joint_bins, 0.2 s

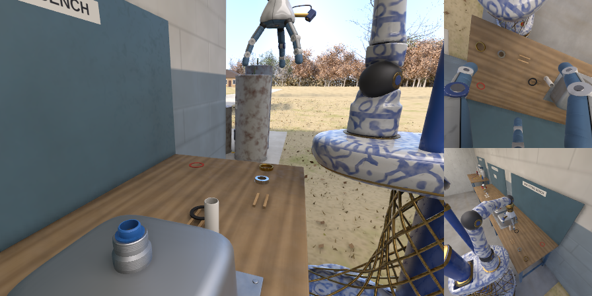R joints -53 -2 -14 105 -1 77 -51, 333 215 409, 0 0 -100, 0 100 0, 142, tips 0 -82 147, 71 41 147, -71 41 147. Torso joints 579. Base. Camera 146 888 349, 45 -85 -27, -89 -46 0

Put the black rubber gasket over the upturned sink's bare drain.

128 128 128 128 128 128 128 255 128 128 128 128 128 128 128 128 128 128 128 162 118
